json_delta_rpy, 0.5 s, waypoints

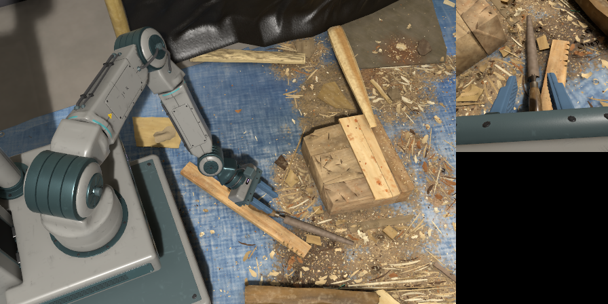R 502 28 96, 59 -53 -62, -67 -74 -1, 41. Camera 216 -480 1374, 16 48 -86, 93 -36 -3

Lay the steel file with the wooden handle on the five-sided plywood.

{"arm": {"position": {"x": 25.2, "y": -23.0, "z": -64.6}, "rotation": {"roll": 0.0, "pitch": 0.0, "yaw": 0.1}, "grip": 0.35}}
